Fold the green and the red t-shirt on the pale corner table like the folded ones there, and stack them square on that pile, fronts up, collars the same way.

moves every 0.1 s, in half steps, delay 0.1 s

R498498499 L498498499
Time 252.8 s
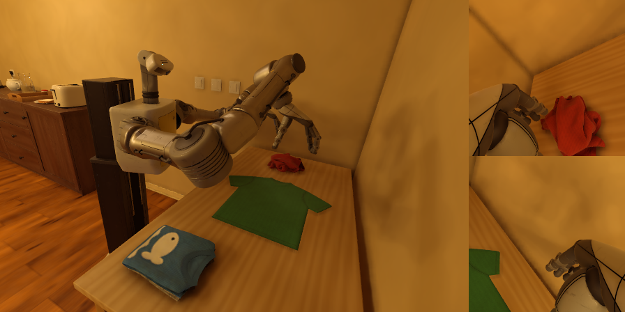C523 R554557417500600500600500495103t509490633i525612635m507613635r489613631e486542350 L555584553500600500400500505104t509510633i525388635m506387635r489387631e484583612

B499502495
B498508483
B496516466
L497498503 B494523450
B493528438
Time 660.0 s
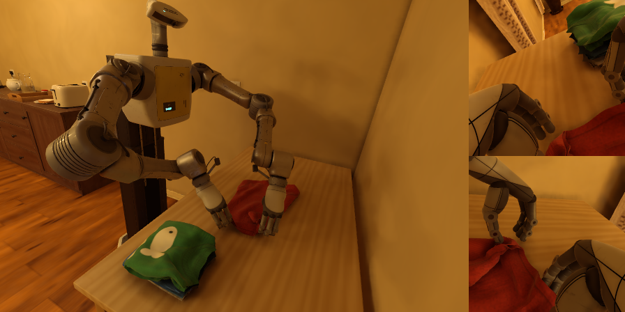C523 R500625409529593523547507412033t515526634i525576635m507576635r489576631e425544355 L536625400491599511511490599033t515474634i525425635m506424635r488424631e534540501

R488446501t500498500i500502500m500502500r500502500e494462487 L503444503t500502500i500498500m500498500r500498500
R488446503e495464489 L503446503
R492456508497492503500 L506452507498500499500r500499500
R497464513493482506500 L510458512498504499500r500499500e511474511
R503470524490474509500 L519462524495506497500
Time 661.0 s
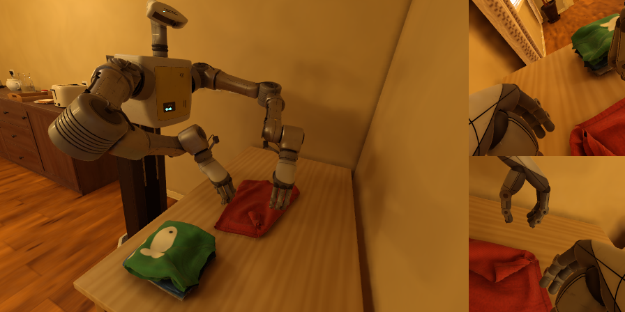C523 R500607419514597518570503429038t514524634i525578635m507578635r489579631e437531356 L547604412495600506518495598038t514476634i525422635m506422635r488421631e545526519

R524478572488470510500 L555472588495508497500e522484581
R525480574488470510500t500499500 L558474592495508497500r500499500e518490580
R525482576488472510500 L559478594498508499500e513496577
R523486577489472511500 L559480594498506499500e509498572
R520490573489472511500 L556486590497506497500
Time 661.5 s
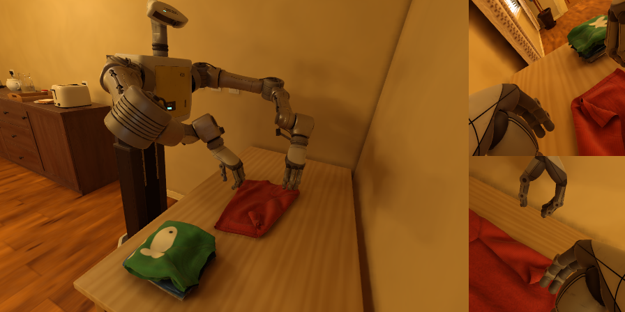C523 R506602437501600510585504448040t514523634i525579635m507579635r489579631e458527366 L562598434498600502524498597039t514477634i525421635m506421635r488420631e550523541

R517490570490470509500 L554488585497508497500
R512496565491476507500 L548494578498508499500
R509498562497482503500e548498545 L547498572498508501500
R506500561500488500500e541506543 L544502571500508500500
R504502561502490499500e536512542 L546504570502508499500
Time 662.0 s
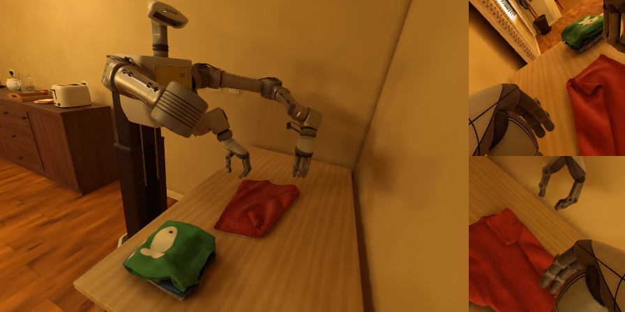C523 R511601454494600502594507467040t514523634i525579635m507579635r489579631e473525378 L576596455500600499530501595039t514477634i525421635m506421635r488420631e550525556

R501506564502490499500e537512546 L544508571502506499500
R499508565502490499500 L544510571500506500500
R497508565502490499500 L544514571500508500500e496514516
R495510564501492498500 L544516571502508499500e498514507
R495512564501492498500 L544520571502508499500e497518503
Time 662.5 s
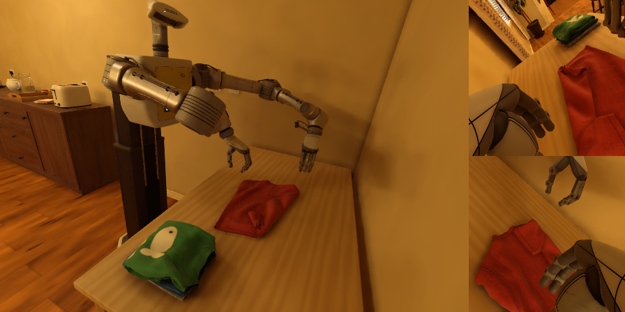C523 R511603470494600503597507475040t514523634i525579635m507579635r489579631e483530391 L589599473500600499537501593039t514477634i525421635m506421635r488420631e549527563

R493516566502490499500 L544524571502508499500e496522499
R493512550500492500500 L531518554e497516497
R496506524 L513508525
R497498503
R495498497502500499500
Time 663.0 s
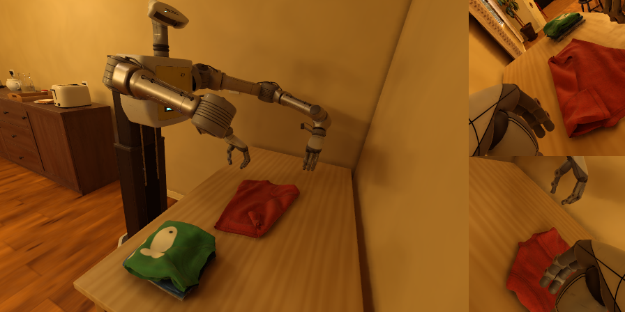C523 R511606482494600502598506480040t514523634i525579635m507579635r489579631e487533400 L597604486500600499541501591039t514477634i525421635m506421635r488420631e549530564

hold
hold
hold
L496498499
R498498499 L495498497
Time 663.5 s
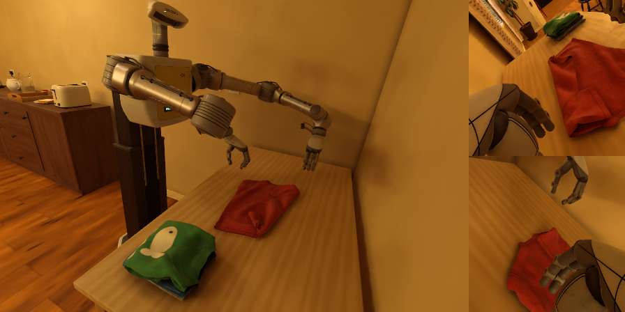C523 R511606482494600503598506481040t514523634i525579635m507579635r489579631e487533399 L597604485500600500541500591039t514477634i525421635m506421635r488420631e549530564

hold
hold
hold
R517512510499514498500m500501500r500501500 L470512490500502500500
R534524520497528497500 L444526478
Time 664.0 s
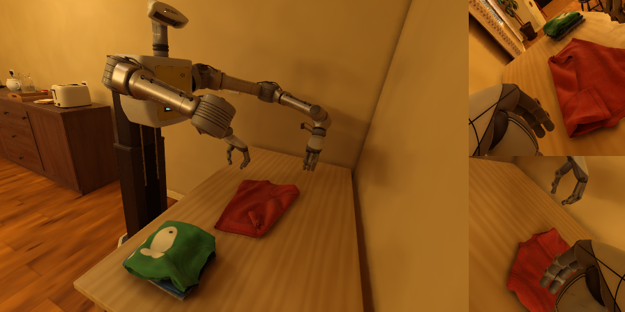C523 R512607483495600503597506477040t514523634i525579635m507579635r489579631e488534401 L595605484500600500541500591039t514477634i525421635m506421635r488420631e549530565

R544530525497534497500 L433534475
R542530526496534495500t500499500i500501500 L438532478500502500500r500501500
R539530522496536495500e515534560 L440530477e495512504
R534528520496536495500 L442530479e498510501
R532526518496534495500 L447528481498502501500
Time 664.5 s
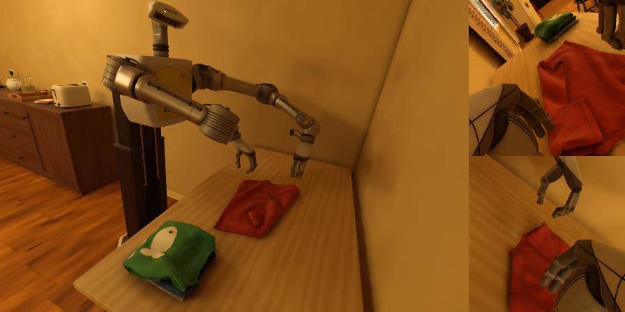C523 R524615489498600501586502448041t514522634i525580635m507580635r489580631e491544416 L580613479500600500542500591039t514477634i525421635m506421635r488421631e548533568

R528526517496534495500r500501500 L452528482t500501500
R521526515496534495500 L460526484t500500501
R518524512496536495500 L465526487500502500500
R510524508496534495500 L475526490
R505522505496532495500e497524540 L479524493
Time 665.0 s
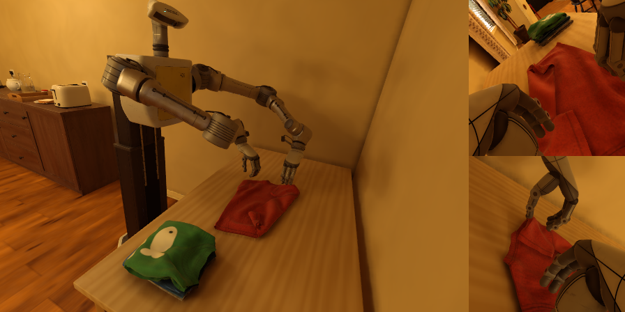C523 R530622492501600498566498425041t514522634i525580635m507580635r489581631e491553429 L571621475500600500544500590039t514477635i525421635m506421635r488421631e547537568

R501522502499520496500 L486522495
R500522500499508498500 L489522497
R499522498 L491520496
R499520498 L491520496
R498518499 L493520498
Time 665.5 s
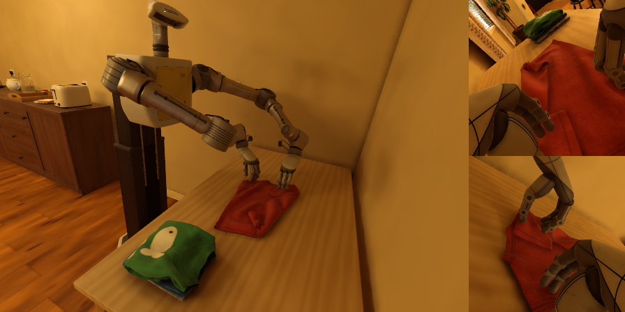C523 R531628492502600497558496419041t514522634i525580635m507580635r489581631e490557433 L568627474500600500544501590039t514477635i525421635m506421635r488421631e546541567

R496518499 L494520500e499508490
R496518499 L496516499e499506490
R498516499 L497514497
R498510499
L496502499
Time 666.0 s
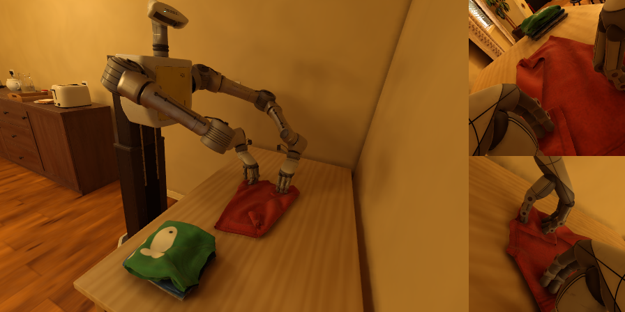C523 R530633492502600497558496419041t514522634i525580635m507580635r489581631e489559434 L568632474500600500544501590039t514477635i525421635m506421635r488421631e546543565

R498498501
hold
Rt500501500i500499500m500499500r500498500 Lt500498499i500501500m500501500r500502500
R499498498t500503500r500495500 Lt501494499i500502500r500504500
R499498496t501511498i499494499m500497499r500494500 Lt501486497i499506499m500503499r500505500
R501498496t500501500i500498500m500498500r500498500 Lt502477494i499512498m500506499
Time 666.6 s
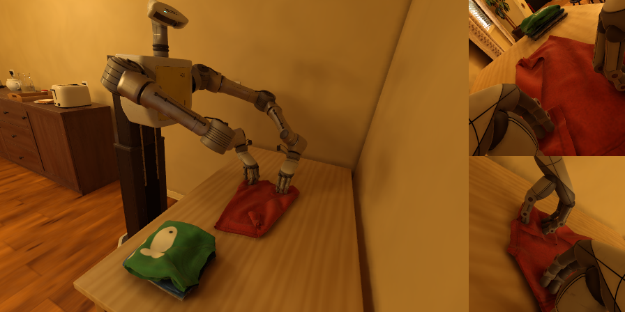C523 R531633492502600497558496419036t514525633i525578635m507578635r489577631e489559433 L568632474500600500544501590032t515471634i525424635m506423635r488425631e546543566

R501500496t500502501i500496501m500496501r500497500 Lt503471490i498516496m500509498r500503500
R501500496t500500502i500497501 Lt502478492i499513496m500508498r500503500
R501498496i500496500m500496500r500496500 Lt500486495i499509497m500507498r500504500
R500500494t500502500m500498500r500496500 Lt499490497i500509498m500506499r500505500
Rt501509498i500494499m500496499r500494500 Lt500490496i499510497r500504500
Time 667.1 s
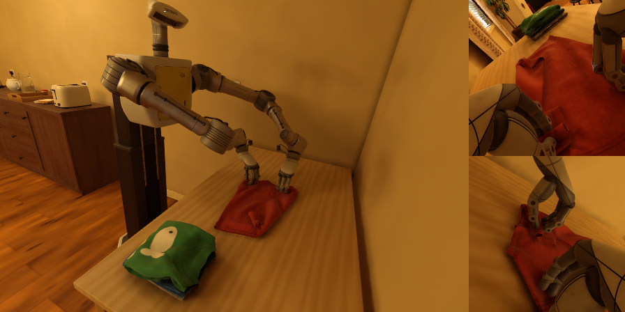C523 R531633491502600497559496419029t515527635i525573635m507573635r489572631e489559433 L568632474500600500544501590001t519450628i524434633m507432633r488430631e546543566

R500500494t502519495i499489498m500494499r500494500 Lt500489495i499512496m500506499r500504500
R500500494t502520494i499489497m500494498 Lt500488495i499513496r500504500
R500498494t502523491i499486495m500492497r500497500 Lt500487495
R501498496t501519492i499488495m500493497r500497500 Lt500487494m499506498
R503498495t500514494i499490497m500495499 Lt500486494i498515495m499507498r500502500
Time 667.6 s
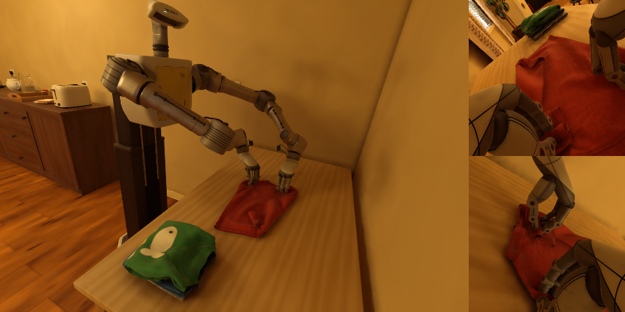C523 R532633490502600497559496419000t518547629i524562633m507564632r489566631e489558432 L568632474500600500544501590000t519449629i525434634m507433634r489435631e546543566

R502498493t500514495i498489497m499496500r500497500 Lt500486494
Rt500514494i498488496m499496500r500497500 Lt500486494m500507498r500502500
R499498496t501516493i498486495m500496499r500497500 Lt501485493i499516495r500502500
Rt501516493i498485495m500496499r500497500 Lt501484492i499517494m500508497
R499500498t501517493m500496499r500497500 Lt501484492r500502500
Rt501517492i498484494m500496499 Lt501483492
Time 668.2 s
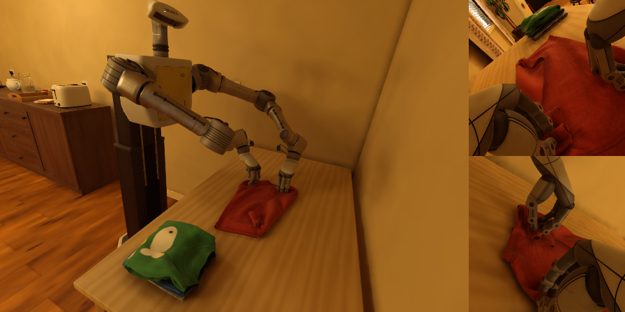C523 R533633489502600497559496419000t518548630i524562634m506560633r489561631e489558431 L568632474500600500544501590000t519450630i525434635m506435634r489438632e546543566

Rt501519492i498484494m500495499r500497500 Lt501483492m500508497
R498498499t501519491i498483493 Lt501483492
Rt501519491 Lt501483492i497517494r500501500
Rt502520491i498482493m500495498r500498500 Lt501483492
Rt502520491 Lt501483492
Rt502520491 Lt501482492i497518493m500508497
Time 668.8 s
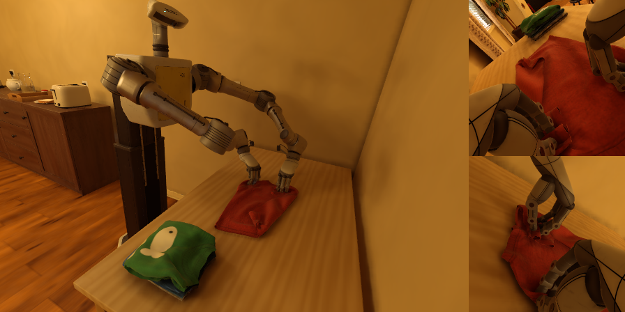C523 R533633489502600497559496419000t518548631i526560635m507559634r489557632e489558431 L568632474500600500544501590000t519450630i525434636m506436635r489439632e546543566

Rt502521490m499493497r500498500 Lt501482492
Rt502521490i495483493 Lt501482491r500501499
Rt502521490 Lt501482491m499509496
Rt502521490i496482493 Lt501482491r500502500
Rt502521489 Lt501482491r500501500
Rt502521489 Lt501482491m500509496
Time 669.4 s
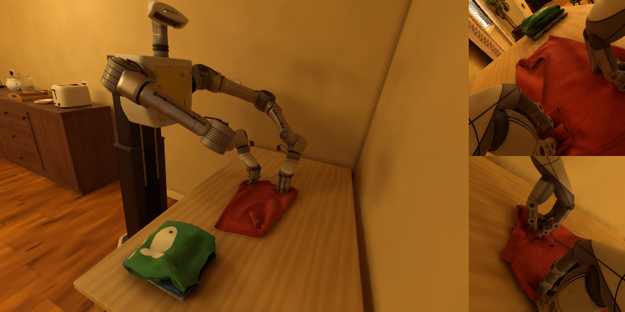C523 R533633489502600497559496419000t518548631i526560636m506558634r489555632e489558431 L568632474500600500544501590000t519450630i525434636m506436635r489440632e546543566

Rt502522489 Lt501482491
Rt502522489m500493497r500499500 Lt501482491
Rt502522489 L498494501t501482491
Rt502522489 L499484498t501482491
Rt502522489 L501472498t501482491
Rt502522489 L503468495t501482491
Rt502522489 L505468495t501482491
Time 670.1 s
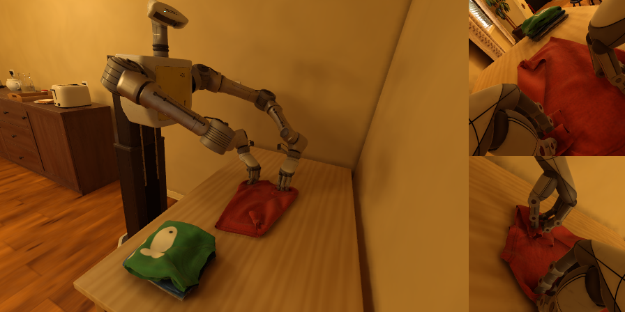C523 R533633489502600497559496419000t518548631i527559636m506558634r489554632e489558431 L568628474500600500544500590000t519450630i525434636m506436635r489440631e546540566

Rt502522489 L507468494t501482491
Rt502522489 L511468493t501482491
Rt502522489 L514468490t501482491
Rt502522489 L519468486500498500500t501482491
Rt502522489 L525470485500496500500t501482491
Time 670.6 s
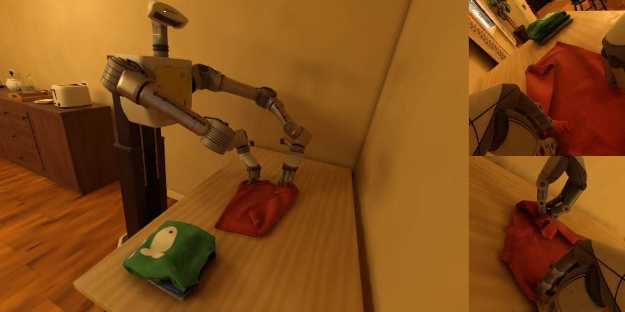C523 R533633489502600497559496419000t518548631i527559636m506558634r489554632e489558431 L571621472500600499544501590000t519450630i525434636m506436635r489440631e547537565

Rt502522489 L528470482t501482491
Rt502522489 L533470476500496500500t501482491
Rt502522489 L531472477t501482491e506490463
Rt502522489 L519482486t501482491
Rt502522489 L503492495501500498500t501482491
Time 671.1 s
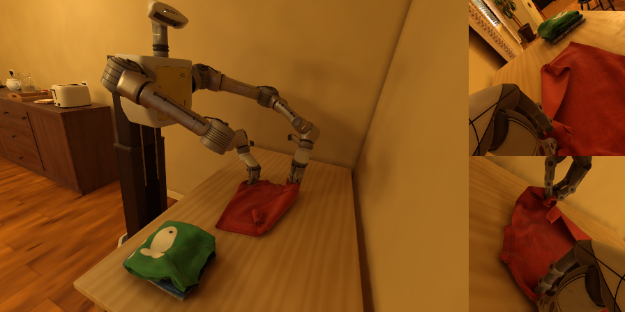C523 R533633489502600497559496419000t518548631i527559636m506558634r489554632e489558431 L579614467499600499541501591000t519450630i525434636m506436635r489440631e549535558

Rt502522489 Lt501482491
Rt502522489 L498498501t501482491
Rt502522489 Lt501482491
Rt502522489 Lt501482491
Rt502522489 Lt501482491
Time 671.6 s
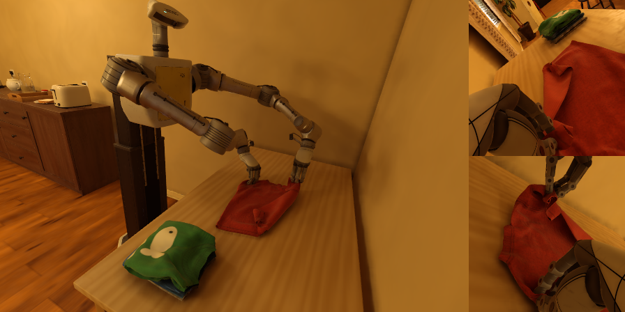C523 R533633489502600497559496419000t518548631i527559636m506558634r489554632e489558431 L580614467500600500541500591000t519450630i525434636m506436635r489440631e549534558

Rt502522489 Lt501482491
Rt502522489 Lt501482491
Rt502522489 Lt501482491
Rt502522489 L507498494500496500500t501482491
Rt502522489 L522498483498490499500t501482491
Rt502522489 L534498474497486497500t501482491
Rt502522489 L538500473499484496500t501481491
Rt502522489 L536502473499484496500t501481491
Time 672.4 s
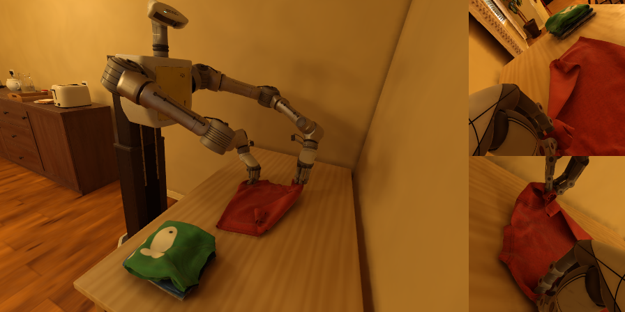C523 R533633489502600497559496419000t518548631i527559636m506558634r489554632e489558431 L585614463501600499534501594000t519450630i525434636m506436635r489441631e549536554

Rt502522489 L535502478499484496500t501481491
Rt502522489 L533506478496482495500t501481491i497519493
Rt502522489 L530512479496482495500t501481491e498508469
Rt502522489 L528522480496480493500t501481491r500501500
Rt502522489 L528528480496480493500t501481490
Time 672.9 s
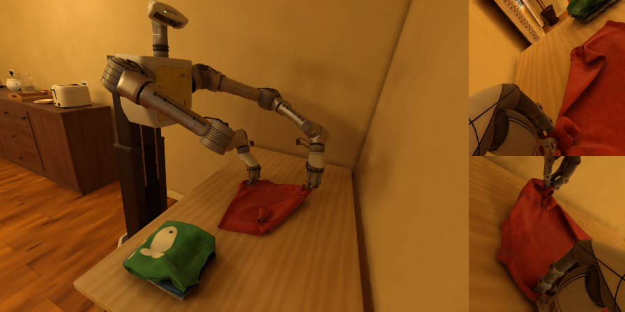C523 R533633489502600497559496419000t518548631i527559636m506558634r489554632e489558431 L595616458504600497520502598000t519450631i525434636m506436635r489441631e548538547

Rt502522489 L524536483496480493500t501481490m500510496
Rt502522489 L523538485493480491500t501481490
Rt502522489 L519534486493480491500t501481490
Rt502522489 L513524488496480493500t502480491
Rt502522489 L510514491496486495500t501483492i497518493m499509496
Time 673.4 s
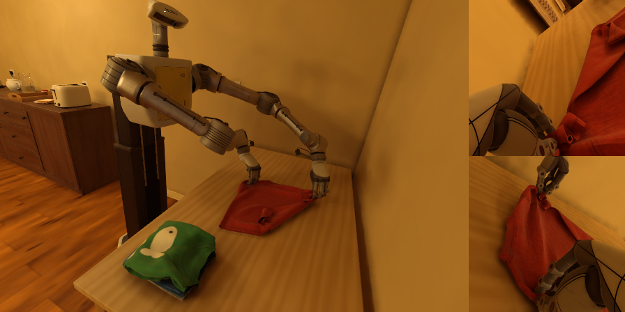C523 R533633489502600497559496419000t518548631i527559636m506558634r489554632e489558431 L602625453510599494502506600000t519450631i525434636m507436635r489441631e547543543

Rt502522489 L507504494497492497500t500494498i498512496m499505498r500498500
Rt502522489 L503500497t498510502i499503499m499500499r500493500
Rt502522489 L501496498t497517503i500497499m500496499r500490500
Rt502522489 L501494498t497515503i500498500m500498500r500495500
Rt502522489 L501494498t498513502i500494501m500495501r500495500
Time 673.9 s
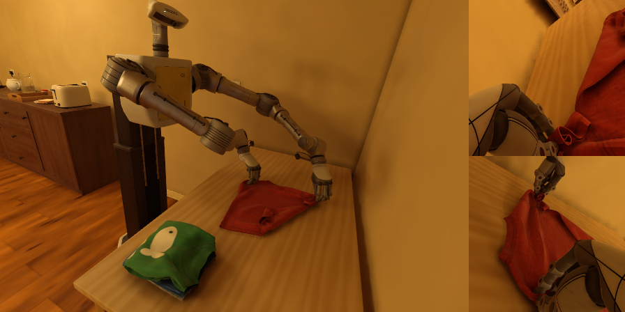C523 R533633489502600497559496419000t518548631i527559636m506558634r489554632e489558431 L604627452512599493497507600010t517461633i525435635m506434635r489434631e546544541

Rt502522489 L499494498t499504501i500498501m500498501r500498500
Rt502522489 L498494499t499504500i500495500m500495500r500495500
Rt502522489 L498492501502504499500t500500499i500498500m500498500r500498500
Rt502522489 L499488502502508501500t499503500i500496500m500495500r500495500
Rt502522489 L498482507503510503500t500501500i500499500m500499500r500499500
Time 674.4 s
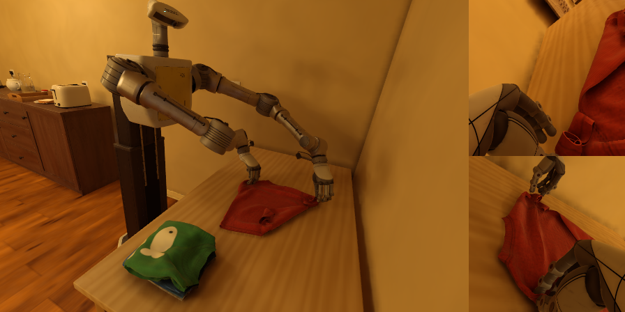C523 R533633489502600497559496419000t518548631i527559636m506558634r489554632e489558431 L605626452512599494499507600023t515469634i525429636m506430635r488429631e546544540

Rt502522489 L497476513503512503500t499504500i500496500m500496500r500496500
Rt502522489 L499468519503512503500t500502500i500498500m500498500r500498500
Rt502522489 L500462523503512503500t499505500i500495500m500495500r500495500
Rt502522489 L501458527505512503500t500501500i500499500m500499500r500499500e506476500
Rt502522489 L500456529505512505500t499504500i500496500m500496500r500496500e506474500
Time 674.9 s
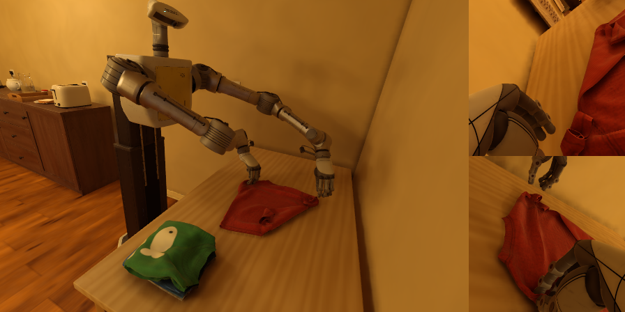C523 R533633489502600497559496419000t518548631i527559636m506558634r489554632e489558431 L605619456508600495509504600033t515474634i525425636m506424636r488424631e547540542

Rt502522489 L498462523503510503500t499505500i500496500m500496500r500496500e504482501
Rt502522489
Rt502522489
Rt502522489
Rt502522489
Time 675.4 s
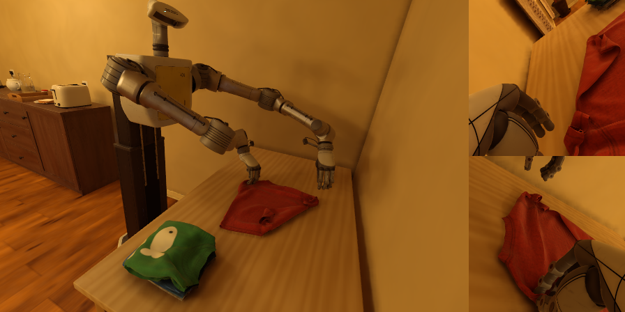C523 R533633489502600497559496419000t518548631i527559636m506558634r489554632e489558431 L605614460507600496514503599042t514479634i525420636m506420636r488420631e548537544

Rt502522489 L489502505501506502500
Rt502522489 L474514518501518504500
Rt502522489 L462524527501526504500i500499500m500499500r500499500
Rt502522489 L459528530501528504500
Rt502522489 L464526527501530504500
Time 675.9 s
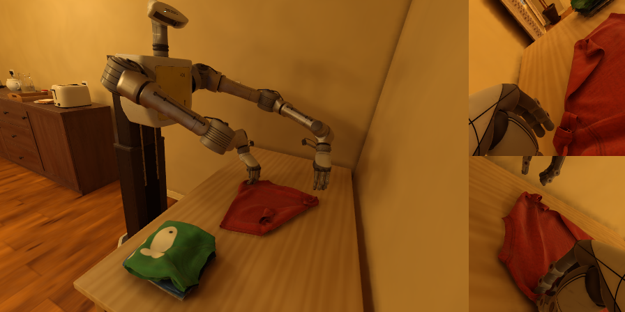C523 R533633489502600497559496419000t518548631i527559636m506558634r489554632e489558431 L601617464504600496527503596043t514479634i525420636m506420636r488419631e547541546

Rt502522489 L467526522502530506500
Rt502522489 L471524516502530506500
Rt502522489 L477526515502528506500
Rt502522489 L482524509501522504500
Rt502522489 L485522506501512502500
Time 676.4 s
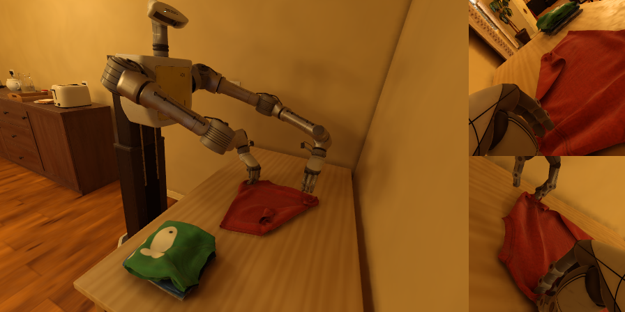C523 R533633489502600497559496419000t518548631i527559636m506558634r489554632e489558431 L594625469499600496551504586044t514479634i525419636m506419636r488419631e545546540

Rt502522489 L487522504
Rt502522489 L488522503
Rt502522489 L490520503
Rt502522489 L492520502
Rt502522489 L494514502
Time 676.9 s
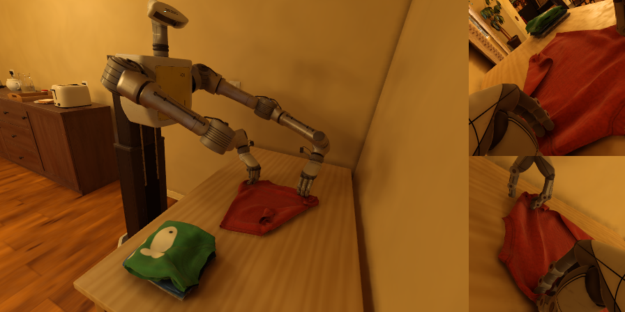C523 R533633489502600497559496419000t518548631i527559636m506558634r489554632e489558431 L592631470498600496553504584044t514479634i525419636m506419636r488419631e544550538

Rt502522489 L494506502
Rt502522489
Rt502522489 L496498499
Rt502522489
Rt502522489 L496498499
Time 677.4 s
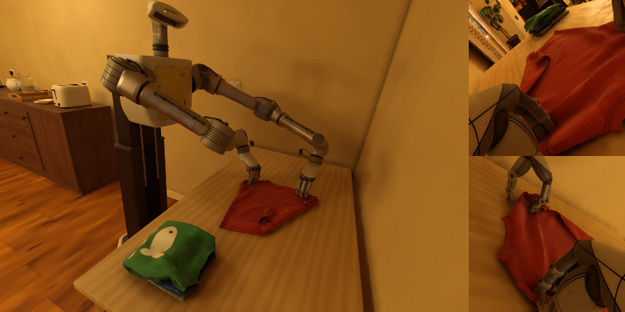C523 R533633489502600497559496419000t518548631i527559636m506558634r489554632e489558431 L592633470498600497553504585044t514479634i525419636m506419636r488419631e544550537

Rt502522489
Rt502522489 Lt500497500i500502500m500501500r500504500
Rt502522489 L495498497t501491499i500505499m500503499r500507500
Rt502522489 Lt501484497i499509498m500505499
Rt502522489 L493498496t502474493i499515497m500508498r500505500
Rt502522489 L493498498t502478493i499513497m500508498r500503500
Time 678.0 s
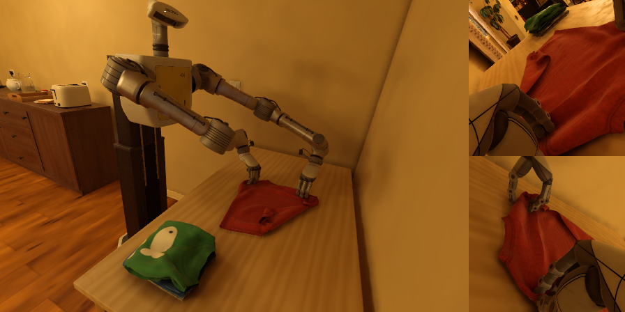C523 R533633489502600497559496419000t518548631i527559636m506558634r489554632e489558431 L592633470498600497553504585028t516468633i524426634m506423635r488425631e543550537

Rt502522489 Lt501479493i499513497m500509498r500504500
Rt502522489 L495496497t500487495i499510497m500508498r500505500e500494485
Rt502522489 L493496496t499491497m500506499r500505500
Rt502522489 Lt499490496i499510497m500505499r500505500
Rt502522489 L493498498t500490496m500504500r500504500
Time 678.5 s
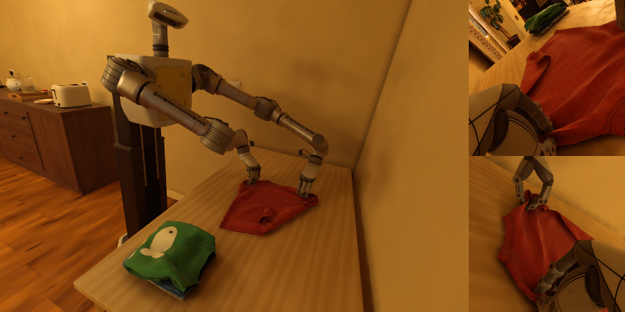C523 R533633489502600497559496419000t518548631i527559636m506558634r489554632e489558431 L591633469498600496553504585000t519451628i524436633m506434632r488432631e544549537

Rt502522489 Lt500488496i499512497m500504500r500503500
Rt502522489 L493498496t500487495m500504500r500503500
Rt502522489 L493496496t500486494i499514496m500505499r500503500
Rt502522489 Lt501485493i499515495m500506498r500504500
Rt502522489 L493498498t501484493
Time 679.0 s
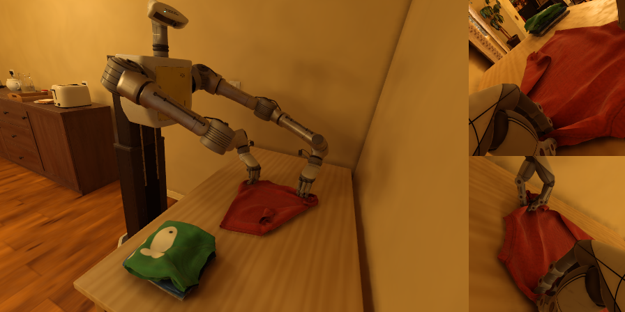C523 R533633489502600497559496419000t518548631i527559636m506558634r489554632e489558431 L591633468498600496553504585000t519451630i524436634m507437633r488437631e544549537

Rt502522489 Lt501484493i498515494m499506498
Rt502522489 L495498497t501483492i497516494r500502500
Rt502522489 Lt501483492m500505498
Rt502522489 Lt501483492
Rt502522489 L494498500t501482492i498517494m500505499r500501500
